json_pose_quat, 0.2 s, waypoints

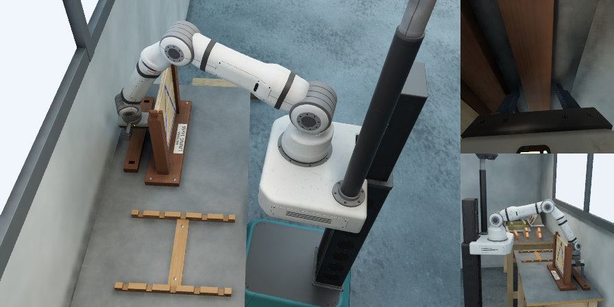R 676 -147 19, 6 -34 -94, 99 17 0, 74. Base. Camera 109 902 1242, 13 -63 -76, -98 -21 1
{"arm": {"position": [0.676, -0.147, 0.019], "rotation": [0.132, 0.634, 0.754, -0.111], "gripper": 0.074}, "base": [0.000, 0.000, 0.000]}

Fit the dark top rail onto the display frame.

{"arm": {"position": [0.676, -0.147, 0.018], "gripper": 0.034}}
